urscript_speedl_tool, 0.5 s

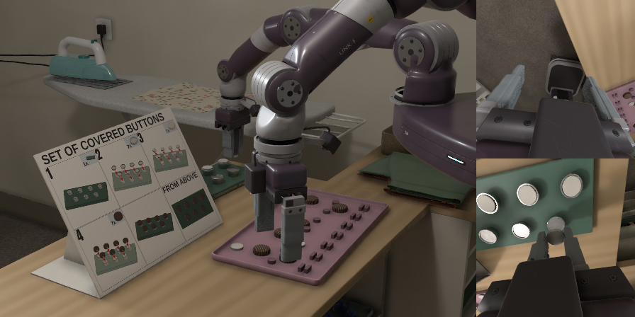R -13 636 1888, 0 100 0, 59 0 81, 28. L 57 464 986, 0 100 0, -33 0 95, 94. Base. Camera 1503, 0 33 94, 100 0 0

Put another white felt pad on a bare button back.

speedl(in_tool([0.001, 0.001, 0.055, 0.00, 0.00, 0.00]), a=5) # right
rq_move(185) # right
speedl(in_tool([0.000, 0.000, 0.000, 0.00, 0.00, 0.00]), a=5) # left
rq_move(0) # left
set_base([0.000, 0.000, 0.000])
